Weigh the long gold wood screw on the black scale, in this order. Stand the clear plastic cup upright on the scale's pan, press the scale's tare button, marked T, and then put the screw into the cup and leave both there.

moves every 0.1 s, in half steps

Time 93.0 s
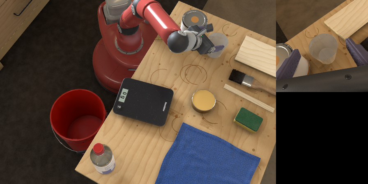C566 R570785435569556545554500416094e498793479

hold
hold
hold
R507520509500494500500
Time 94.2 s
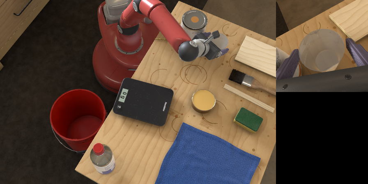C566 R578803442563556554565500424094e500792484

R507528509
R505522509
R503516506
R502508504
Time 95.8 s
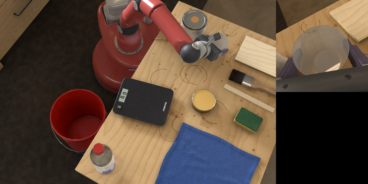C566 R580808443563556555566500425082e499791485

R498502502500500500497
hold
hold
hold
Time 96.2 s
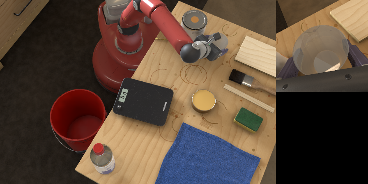C566 R580808443563556555566500425081e499791485

R497472490498504500500
R495446477498510500500
R484440466500522500500
R473448459500532500500
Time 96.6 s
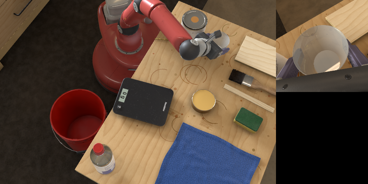C566 R579800439566556549560500420081e499792483

R465456456500538500500
R465466454500540500500
R463476453500540500500
R457480453500540500500
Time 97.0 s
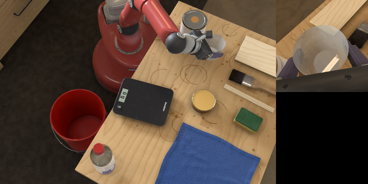C566 R572792428577556529535500406081e494790487

R450486450500540500500
R444492447500540500500
R440498445498538500500
R436502444498538500500
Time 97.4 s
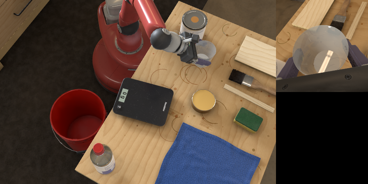C566 R561789417582556505506500400081e489787493

R428508441500540500500
R424510441500540500500
R419512438500540500500
R417512438500538500500
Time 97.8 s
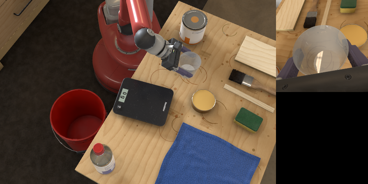C566 R545791404580556481477500403081e485786497

R415514438498538500500
R413516437498540500500
R413514437500540500500
R415516438500538500500
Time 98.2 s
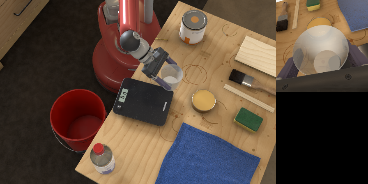C566 R527794390572556459450500413081e482785498

R420516442500534500500
R427512449500530500500
R438510458500526500500
R450510466500522500500
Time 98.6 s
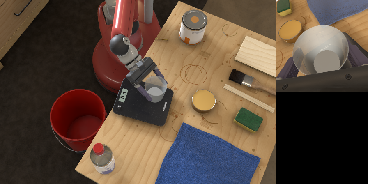C566 R512796379561556444432500426081e482786496

R462508477500516500500
R474504485498510500500
R487502492
R494502497500502502500
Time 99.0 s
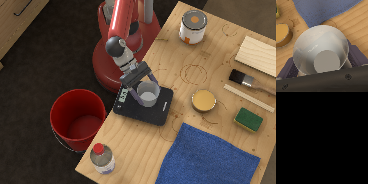C566 R506797375556556439426500432081e481786495

hold
hold
R502512504500500498500
R501524506
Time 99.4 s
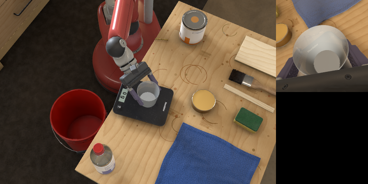C566 R506798374556556439426500433081e481786495

R501528506498500498500
R500524504
R500518502500500500500
R500514502
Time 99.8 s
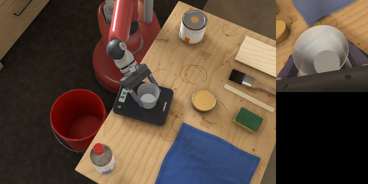C566 R507803375556556439426500433081e481785497

hold
hold
R498502502
hold
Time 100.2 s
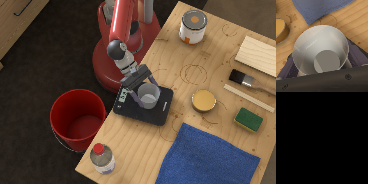C566 R507804375556556439426500433081e481785497

R498502502500500500529
hold
hold
hold
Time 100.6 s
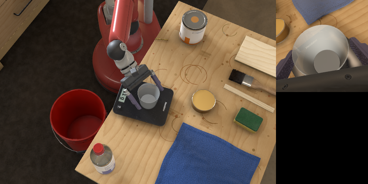C566 R507804375556556439426500433109e481785497

R496498504
R482484520
R463470538
R445462556500502500500
